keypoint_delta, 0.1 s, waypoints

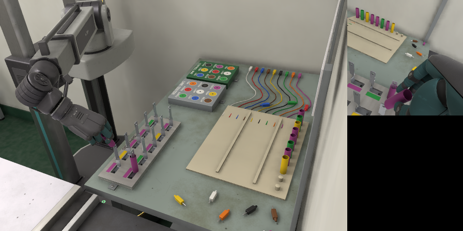R -237 567 724, 18 93 31, 89 -2 -46, 11, tips 15 35 122, 24 62 123, 6 60 123, -8 29 64, -17 31 56. Base. Camera 1517, -4 57 82, 100 7 0

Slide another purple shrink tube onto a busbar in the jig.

R501507502510500495491500505t500507498i500497499m500496498r500500500l501500501 B499501500
